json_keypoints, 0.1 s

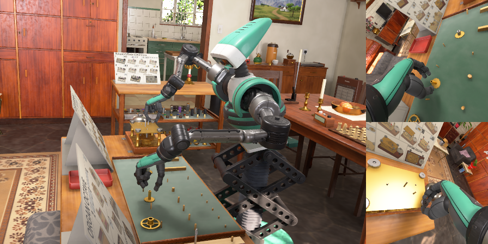R 491 -112 114, -1 1 -100, 95 -32 -2, 17, tips 15 30 124, 24 62 125, 6 61 125, -10 43 56, -22 41 51. L 527 504 63, 0 0 -100, -81 58 0, 30, tips 15 -24 124, 24 -69 125, 6 -69 125, -10 -40 66, -22 -39 60. Base. Camera 602 1579 595, -15 -95 -27, -99 13 8
{"right": {"points": [492.3, -112.6, 234.1, 473.1, -105.6, 114.4, 508.2, -117.5, 113.8], "thumb": [14.6, 29.7, 123.9], "index": [23.6, 62.5, 125.2], "middle": [5.6, 61.1, 124.6], "ring": [-10.4, 43.1, 55.7], "little": [-21.9, 41.5, 50.7]}, "left": {"points": [527.6, 504.3, 183.3, 507.2, 518.5, 63.3, 547.7, 489.7, 63.3], "thumb": [14.6, -24.4, 124.2], "index": [23.7, -69.1, 125.3], "middle": [6.2, -69.0, 124.9], "ring": [-9.6, -40.3, 66.1], "little": [-21.7, -39.3, 59.5]}, "base": [0.0, 0.0, 0.000]}

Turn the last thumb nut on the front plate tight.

{"right": {"points": [491.0, -111.4, 233.8, 482.6, -103.3, 113.9, 497.7, -119.1, 113.7], "thumb": [18.3, 45.3, 118.8], "index": [21.9, 52.6, 122.1], "middle": [6.3, 55.0, 122.4], "ring": [-10.6, 43.4, 55.4], "little": [-21.2, 40.6, 51.3]}, "left": {"points": [527.7, 504.5, 183.0, 507.2, 518.8, 63.0, 547.9, 489.8, 63.1], "thumb": [14.9, -24.7, 124.3], "index": [23.2, -69.1, 125.5], "middle": [6.2, -68.2, 124.7], "ring": [-9.6, -40.3, 65.8], "little": [-21.6, -39.3, 59.6]}, "base": [0.1, 0.0, 0.000]}
